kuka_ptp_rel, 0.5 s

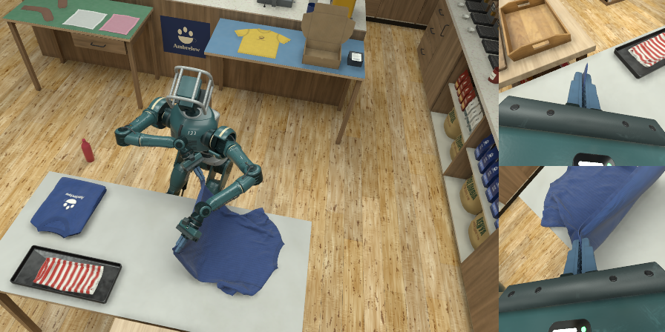R joints 101 -3 -80 109 -103 59 47, 273 230 1074, 12 68 -72, 96 -26 -8, 3. L joints 118 59 -122 87 -105 29 21, 667 374 1068, 85 -8 -52, -23 -95 -22, 3. Torso joints 356. Base. Camera 1291 988 2618, -59 -29 -75, -51 86 7

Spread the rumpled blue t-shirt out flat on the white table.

R: PTP_REL {A1 -5.80, A2 9.55, A3 -6.08, A4 10.76, A5 -9.94, A6 0.95, A7 12.82}
R: GRIP(5.2)
L: PTP_REL {A1 -9.94, A2 -8.76, A3 3.05, A4 -1.45, A5 -17.61, A6 1.58, A7 18.57}
L: GRIP(0.0)
